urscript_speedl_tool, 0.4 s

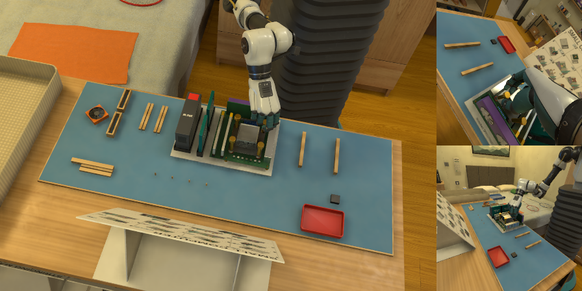R 181 1014 764, -1 100 0, 27 0 -96, 21, tips 15 29 124, 24 65 126, 6 65 125, -10 41 63, -22 39 57. Base. Camera 1113, 4 83 55, 100 -5 0

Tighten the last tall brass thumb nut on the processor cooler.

speedl(in_tool([0.000, -0.001, 0.001, 0.02, -0.01, -1.95]), a=5)
rq_move(199)
set_thumb([0.000, 0.000, 0.000])
set_index([0.000, 0.000, 0.000])
set_middle([0.000, 0.000, 0.000])
set_ring([0.000, 0.000, 0.003])
set_little([0.000, 0.000, 0.003])
set_base([0.000, 0.000, 0.000])
